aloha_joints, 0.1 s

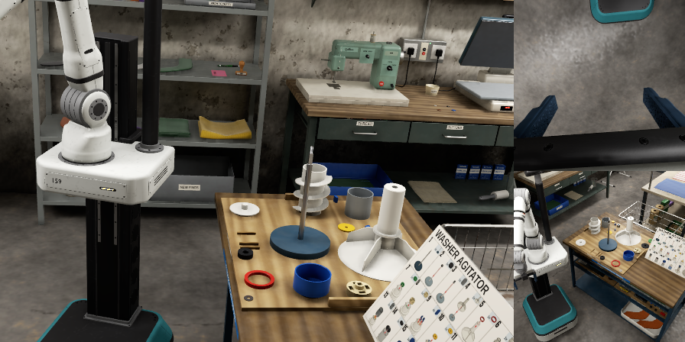R joints 29 4 122 0 54 -29, 400 -185 345, 0 0 -100, 0 100 0, 110. Torso joints 566. Base. Camera 1757 778 917, -92 -14 -37, -18 98 9
[0.500, 0.062, 2.129, 0.000, 0.950, -0.499, 1.00, 0.566, 0.000, 0.000, 0.000]

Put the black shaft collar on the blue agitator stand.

[0.498, 0.063, 2.127, -0.002, 0.950, -0.496, 1.00, 0.566, 0.006, 0.000, 0.034]
